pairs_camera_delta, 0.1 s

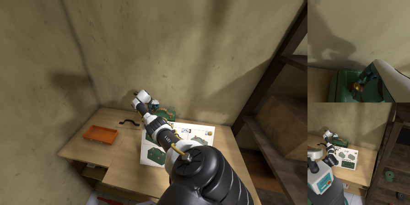R -12 61 954, 0 80 60, 64 -46 61, 7, tips 15 31 124, 15 61 126, 7 44 71, -10 40 63, -21 39 56. Base. Head -54 37. Camera 1568, 0 -80 -60

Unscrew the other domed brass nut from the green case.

position x=+1 y=-1 z=-2 rotation rx=+0.4 ry=-13.5 rz=-9.5 grip=-7 thumb thumb_x=+0 thumb_y=+5 thumb_z=-2 index index_x=+0 index_y=-5 index_z=-2 middle middle_x=+0 middle_y=+0 middle_z=-2 ring ring_x=+0 ring_y=+0 ring_z=-2 little little_x=+0 little_y=+1 little_z=-2 | base forward=+0 left=+0 turn_left=+0.0
